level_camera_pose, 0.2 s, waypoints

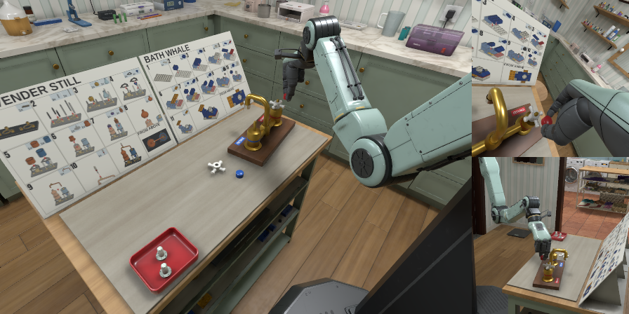R 190 400 807, 0 100 3, -5 -3 100, 8, tips 20 37 148, 21 75 150, 8 54 76, -13 52 67. Base. Camera 561, 2 65 76, 100 -4 0
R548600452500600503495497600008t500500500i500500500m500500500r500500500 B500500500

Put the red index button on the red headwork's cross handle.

R542601455500600504495496600000t501512497i501489497r500499501
